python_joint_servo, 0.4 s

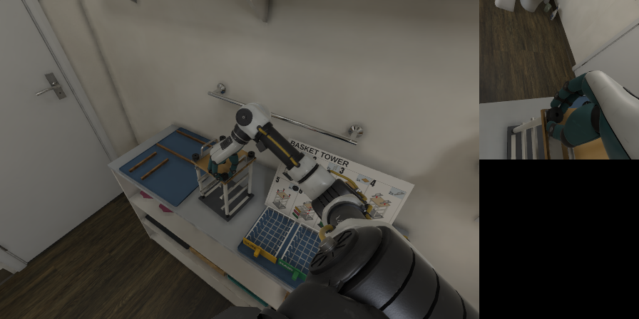R joints 19 47 99 80 -92 -49, 447 -364 254, 0 1 -100, 43 90 1, 19, tips 16 30 124, 24 64 125, 7 63 124, -10 40 63, -21 39 58. Torso joints 459. Base. Head -43 43. Camera 52 -63 786, 53 -50 -68, -68 -73 0
arm.servo_j([0.332, 0.823, 1.732, 1.404, -1.612, -0.863])
arm.gripper.move(0.019)
arm.move_thumb(0.016, 0.030, 0.124)
arm.move_index(0.024, 0.064, 0.125)
arm.move_middle(0.007, 0.063, 0.124)
arm.move_ring(-0.010, 0.040, 0.063)
arm.move_little(-0.021, 0.039, 0.058)
torso.move(0.459)
base.move(0.000, 0.000, 0.000)
head.move(-0.751, 0.750)

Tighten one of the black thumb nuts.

arm.servo_j([0.075, 0.916, 2.007, 1.064, -1.258, -0.120])
arm.gripper.move(0.004)
arm.move_thumb(0.016, 0.043, 0.120)
arm.move_index(0.022, 0.059, 0.123)
arm.move_middle(0.006, 0.058, 0.123)
arm.move_ring(-0.010, 0.040, 0.059)
arm.move_little(-0.021, 0.040, 0.054)
head.move(-0.749, 0.748)
